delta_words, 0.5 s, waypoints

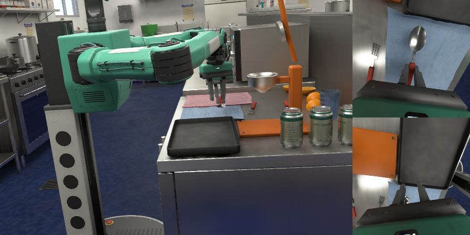R 127 289 1311, 0 100 0, -97 0 -22, 32. L 157 347 1492, 0 100 -1, -100 0 9, 15. Base. Camera 408, -2 26 96, 100 8 0

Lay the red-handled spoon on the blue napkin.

R left 8 down 4 near 6 cw 17 close 6 L left 4 down 1 tipaway 0 close 15 B500500500
